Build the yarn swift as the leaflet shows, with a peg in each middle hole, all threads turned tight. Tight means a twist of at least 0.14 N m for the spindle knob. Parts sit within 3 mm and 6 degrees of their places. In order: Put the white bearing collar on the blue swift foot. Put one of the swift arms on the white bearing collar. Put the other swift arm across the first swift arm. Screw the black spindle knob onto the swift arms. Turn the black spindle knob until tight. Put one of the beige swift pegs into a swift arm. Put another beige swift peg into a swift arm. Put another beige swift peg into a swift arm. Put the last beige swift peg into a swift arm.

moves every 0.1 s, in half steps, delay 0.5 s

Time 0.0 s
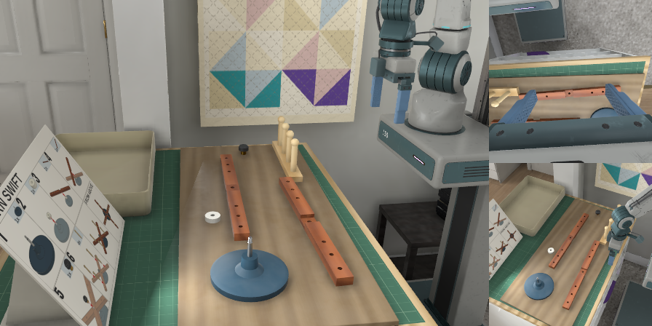C524 R580582503500600501518501402110e627478561

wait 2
B498500498
B496500497
B494500495
B492500493
B491500492
B490500492
B490500492
B490500492
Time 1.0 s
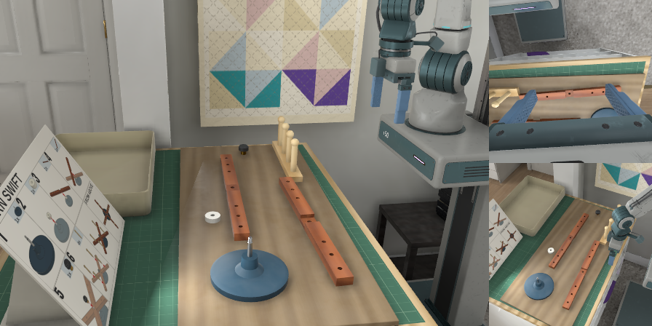C524 R581582504500600501518501402110e628478561

B491500493
B492500494
B494500495
B495500496
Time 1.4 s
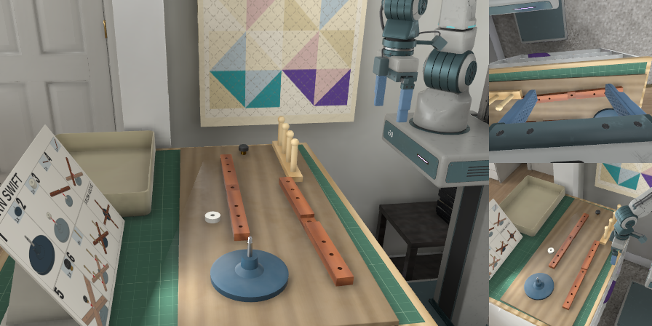C524 R583582506500600501516501401110e631478563

B497500497
hold
hold
hold
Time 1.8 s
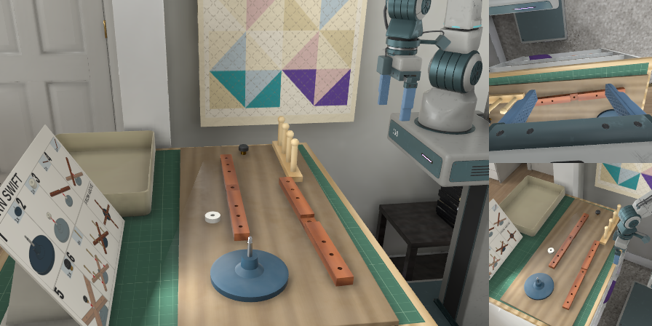C524 R585582508500600501514501401110e635478564

hold
hold
hold
hold
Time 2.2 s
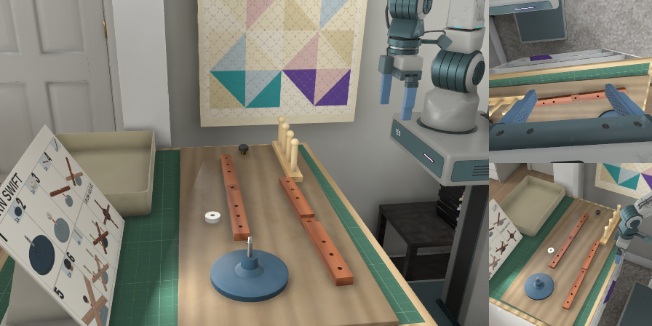C524 R586582509500600501513501401110e636478564

hold
hold
hold
hold
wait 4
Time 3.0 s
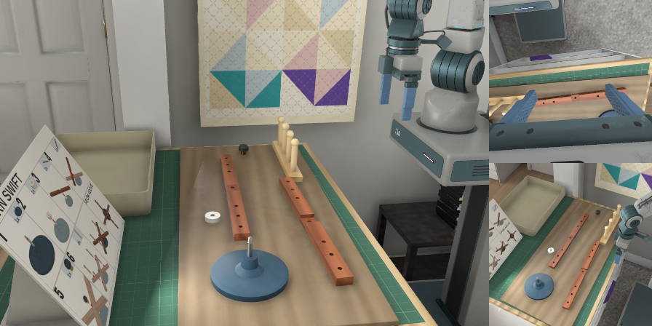C524 R586582509500600501513501401110e636478564

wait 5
B505500501
B518500503
B534500505
B545500507
B547500507
B540500507
B525500505
hold
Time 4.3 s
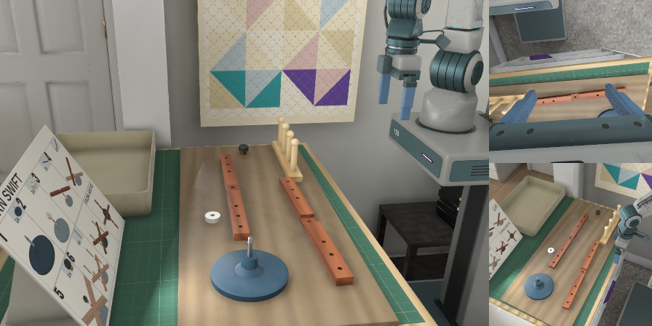C524 R585582509500600501513501401110e633478564

hold
hold
hold
hold
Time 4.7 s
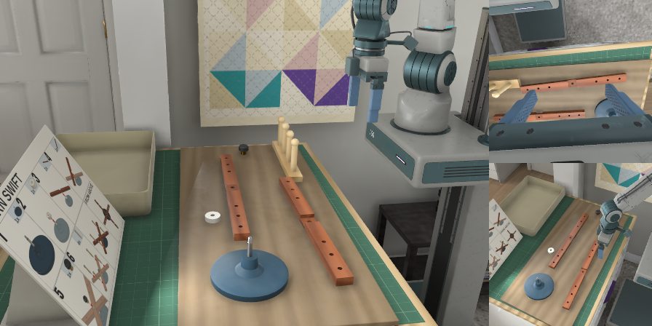C524 R565582504500600501515501401110e615478561

hold
R499498502500492500460 B500500500
R490498500500486500460
R458514501500484500473
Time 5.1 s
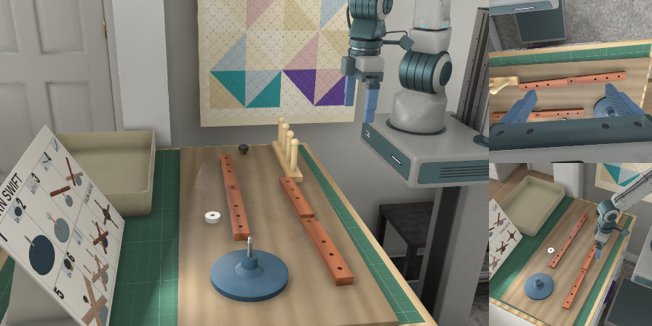C524 R564582504500600501516501401110e613478560

R426534503500484500500
R408550503500486500500
R410556504500488500500
R413556506499488502500
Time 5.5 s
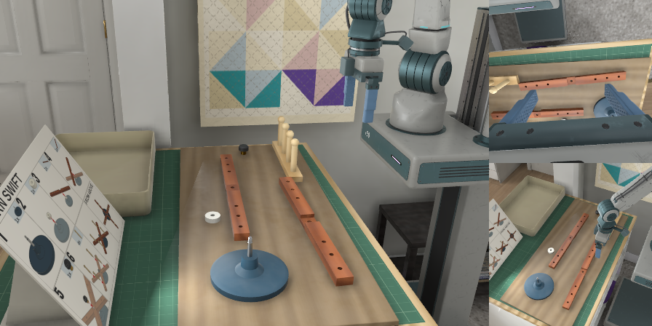C524 R564582504500600501518501402093e613478560

R413556504499488502500
R413556504499488502500
R413556504500488500500
R415556505500488500500
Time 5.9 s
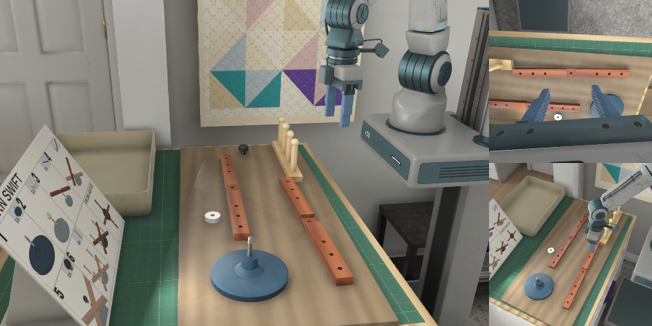C524 R551588504500600501529501404066e603480554

R415558505499486502500
R415556505499486502500
R416556503499488502500
R416556503499488502500
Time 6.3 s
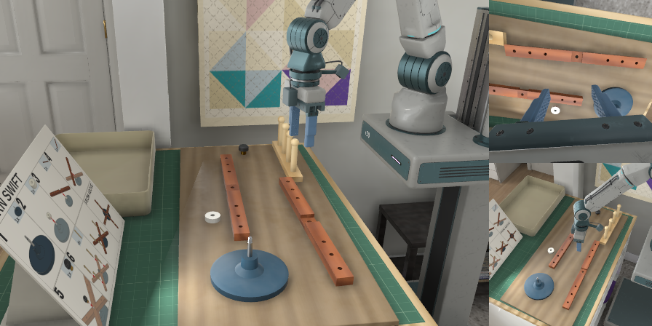C524 R534599505500600501537500407066e587487546

R416556503499488502500
R415558505499490502500
R418558503500490500500
R433552503500490500500
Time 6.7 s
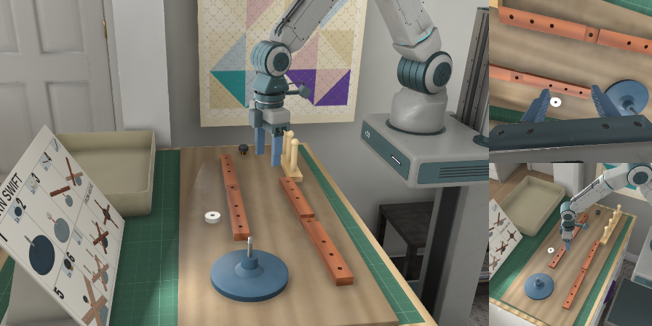C524 R513613506500600500547500412066e570498542

R447544503499490502500
R470530501499490502500
R488518499499492502500
R497508501
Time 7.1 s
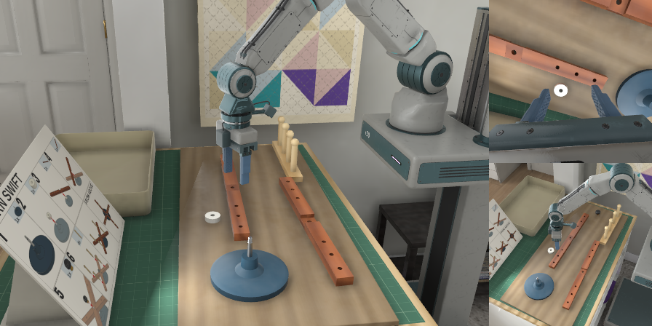C524 R495625506500600500554500416066e555513540

hold
hold
hold
R501520498502502501500
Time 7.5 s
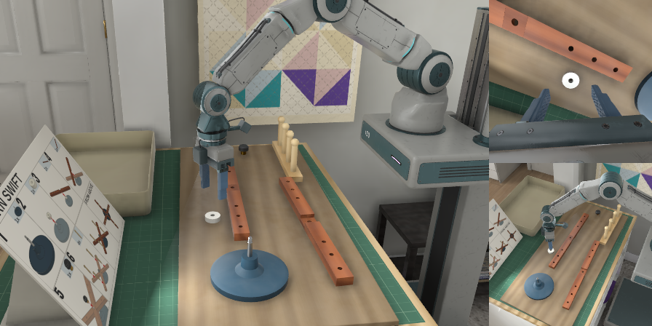C524 R483635507501600500561500421066e546525540

R501544498502506501500
R501562496500506500500
R501562498
R500550500
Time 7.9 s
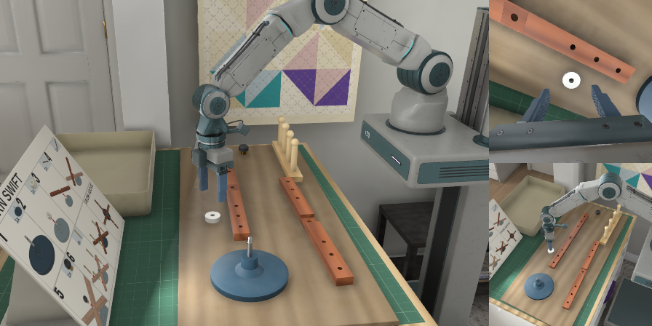C524 R483636507500600500562500422066e546526540

R500532500
R500514500
hold
R500500500
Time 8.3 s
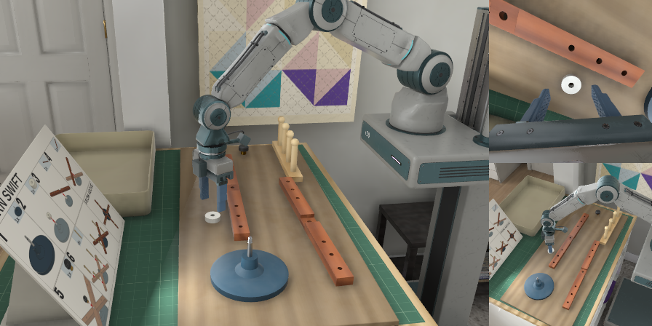C524 R483644506500600500560500420066e544531538

hold
R500500500500500500460
R502500501500500500460
R502500501500500500460
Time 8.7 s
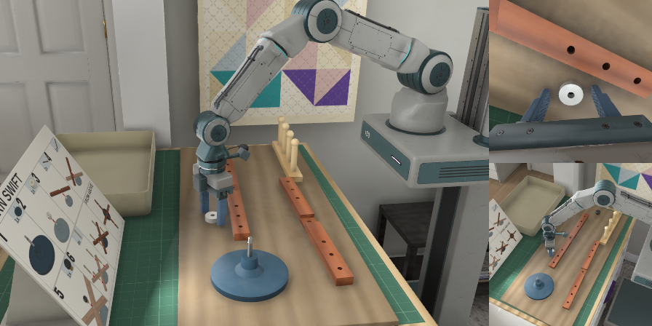C524 R483652506500600500559500420066e542536537

R500500500500500500490
R500496500500500500490
R501478498500500500490
R503456495500498500500
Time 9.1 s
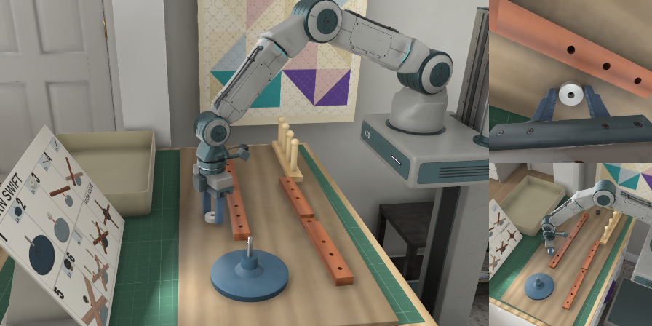C524 R483652506500600500559500420037e542536537

R507444483500490500500
R511446469500482500500
R516454458500474500500
R521464451500468500500
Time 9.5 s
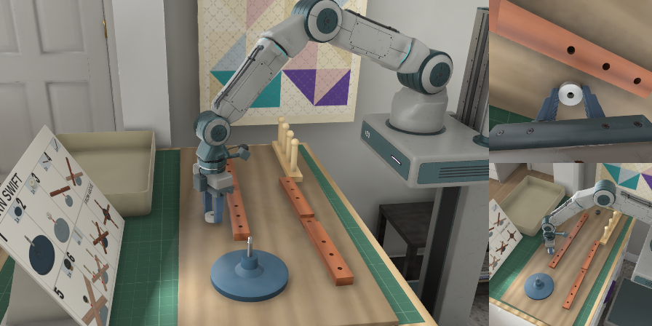C524 R483651506500600500559500420037e542536537

R525470442500464500500
R528474434500464500500
R526478433500464500500
R524480436500464500500
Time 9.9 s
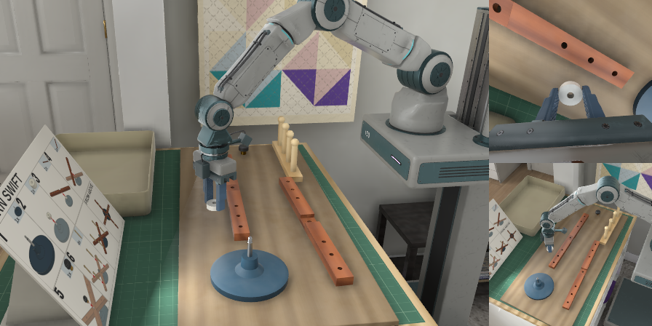C524 R485640502499600500567500426037e545529537

R524482439500466500500
R526482440500466500500
R526484440500464500500
R526484438500464500500
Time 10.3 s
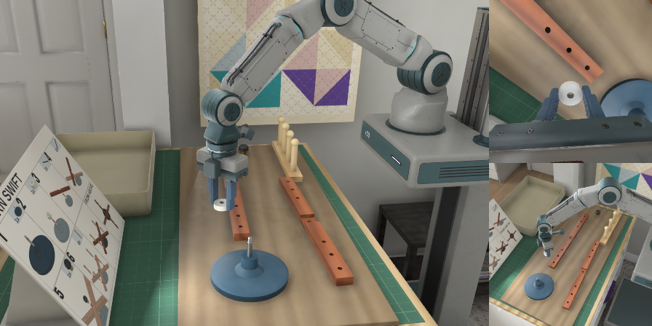C524 R490633489499600500584500446037e549527533

R530480428500466500500
R532478420500466500500
R531484427500466500500
R524490439500466500500
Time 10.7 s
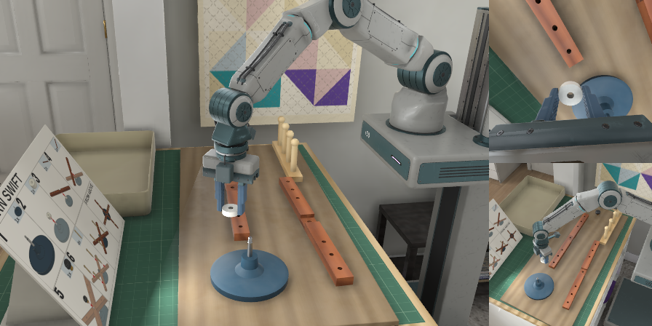C524 R495629475500600500595500470037e551527528

R516496458499470502500
R511500473497476501500
R506504487498484499500
R502506494500492500500
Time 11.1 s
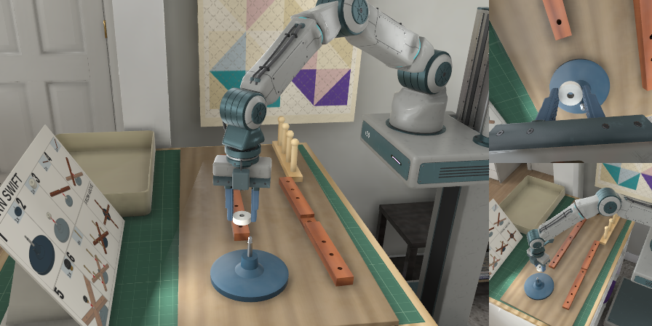C524 R502625459500600500600500496037e554530521

R502504497500496500500
hold
hold
hold
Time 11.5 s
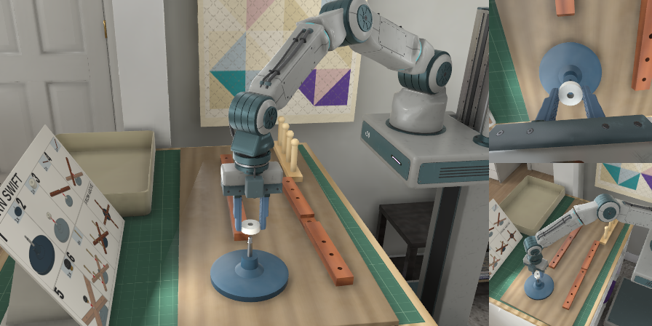C524 R505625451500600500599501517037e555534516

hold
R498504499
R498508496
R498512496
R499510497
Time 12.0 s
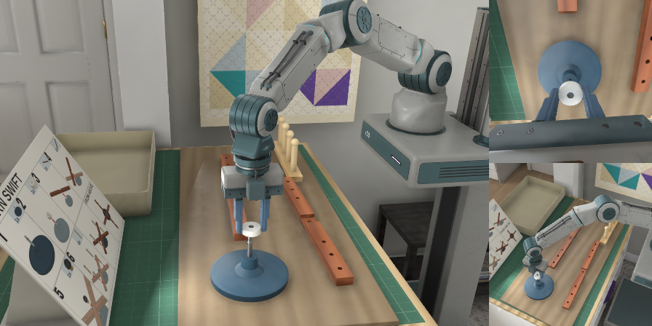C524 R505626451500600500598500519037e555535516

R500510500
R500512500
R500512500
R500512500
R499510502
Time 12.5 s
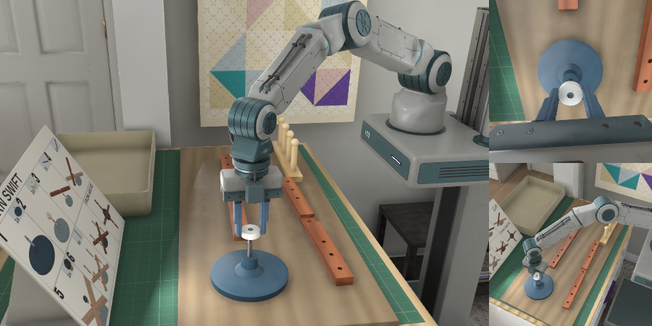C524 R505627450500600500598500519037e555537515

R499510502
R500510500
R500512500
R500512500
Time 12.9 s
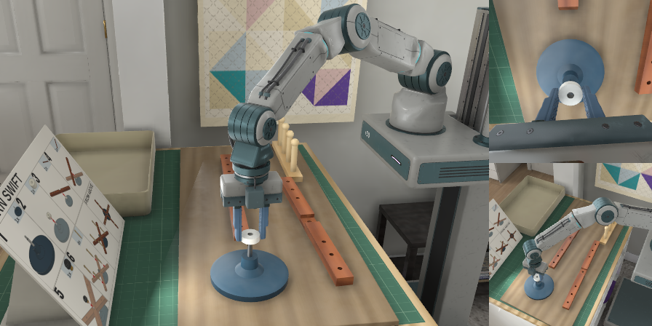C524 R505630450500600500598500519037e555538515

R500510500
R500510500
R500512500
R500512500
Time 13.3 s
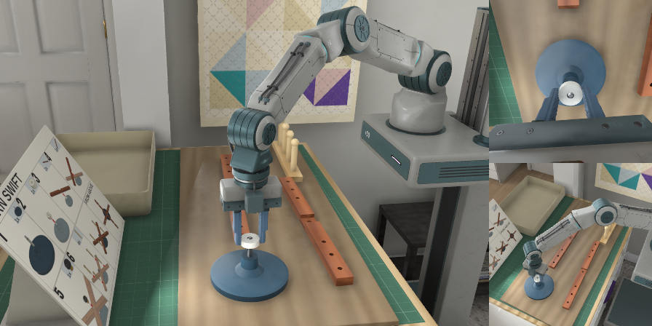C524 R505632450500600500598500519037e554540514

R500512500
R500510500
R499510502
R499510502
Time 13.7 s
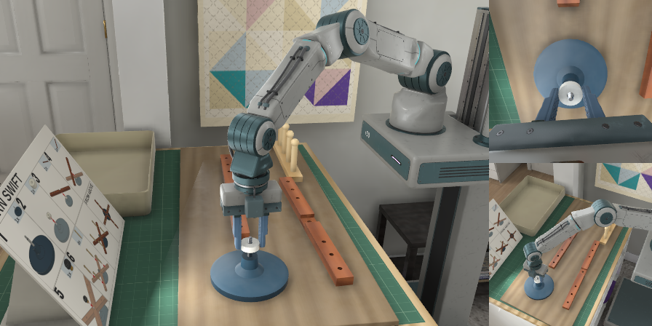C524 R505634450500600500598500519037e554541514

R502512501
R502512501
R500508500
hold
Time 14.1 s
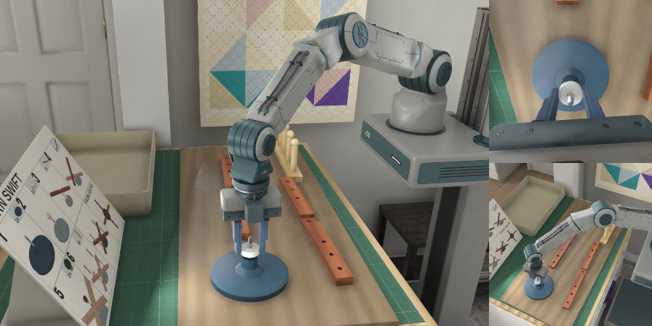C524 R505637450500600500598500519037e554543514

hold
R500500500
hold
hold
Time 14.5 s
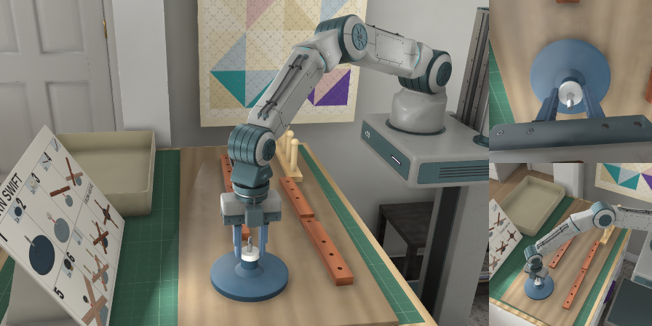C524 R505639450500600500598500519037e553544513

hold
R500500500500500500523
hold
hold
hold
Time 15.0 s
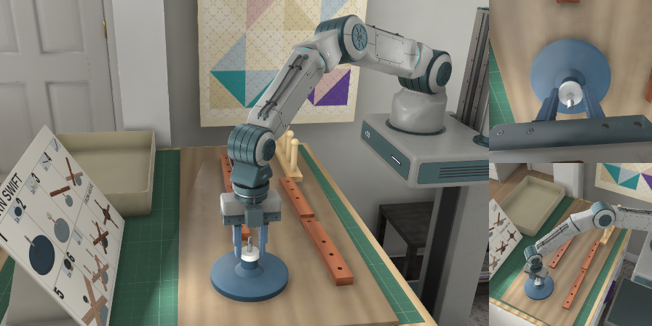C524 R505639450500600500598500519037e553544513

R499494502
R499478502
R504456505
R509432511
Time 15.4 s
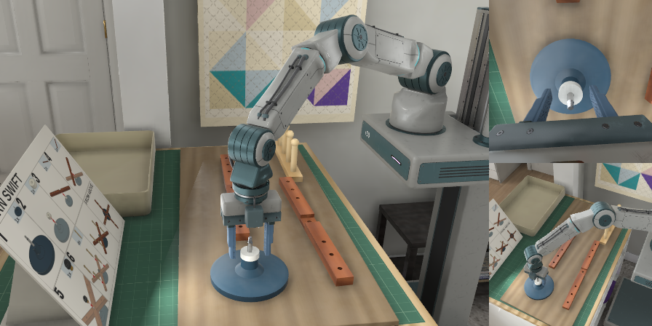C524 R505639450500600500598500519060e553544513

R520430528
R539458553
R553490572
R557506580
R557512580
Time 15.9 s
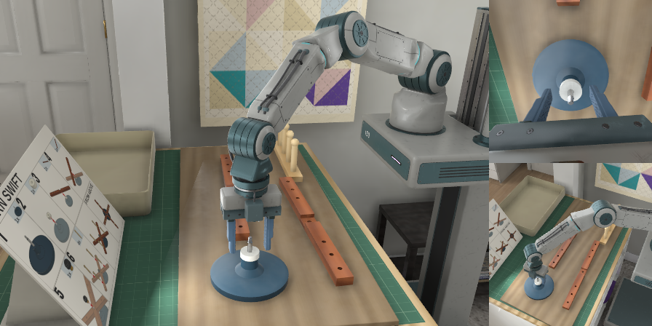C524 R505636450500600500598500519060e554541514

R557516580
R557518580
R555516579
R555516579503500499500
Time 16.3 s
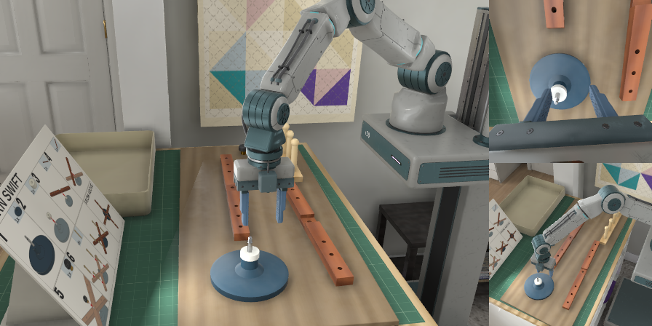C524 R513625460499600499598501519060e557523523

R555518579
R553520575
R544520564
R533520547
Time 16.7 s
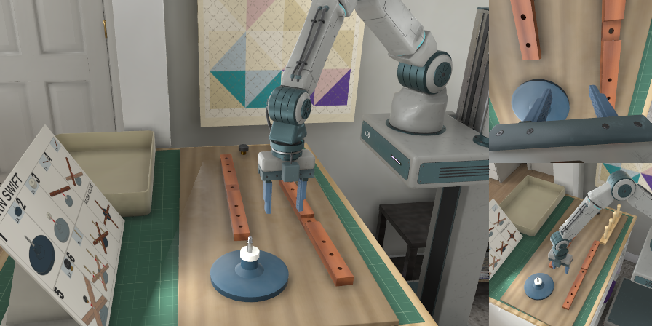C524 R525629478499600499598501519060e562511531

R521518529
R512514515
R504508505
hold
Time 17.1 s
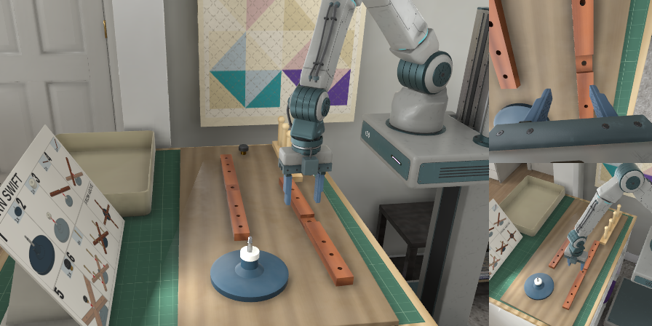C524 R537633494499600500598500520060e567503537

hold
hold
R500522500
R499544497
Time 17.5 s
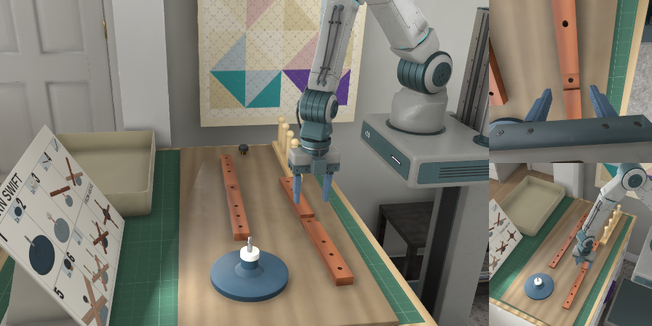C524 R542636502500600500598500519060e567502538

R499558497
R500558500
R500546500
R500530500
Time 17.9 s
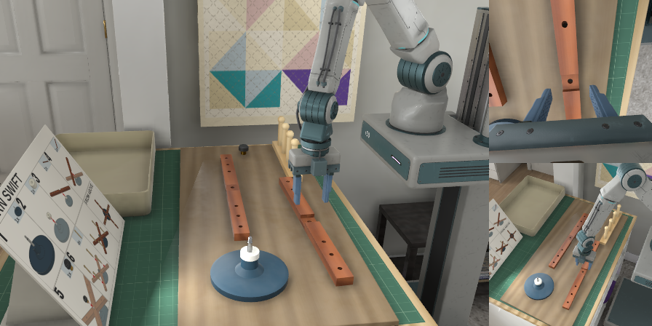C524 R542637502500600500598500520060e567502538

R500514500
hold
hold
R500500500500500500460
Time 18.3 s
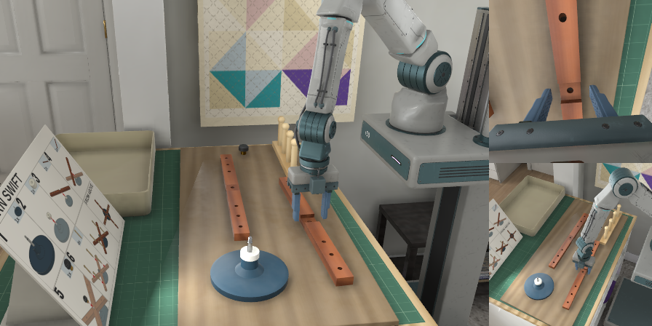C524 R542649501500600500598500520060e563510532

R500500500500500500460
R500500500500500500460
R500500500500500500490
R500496500500500500490
R498480499500498500490
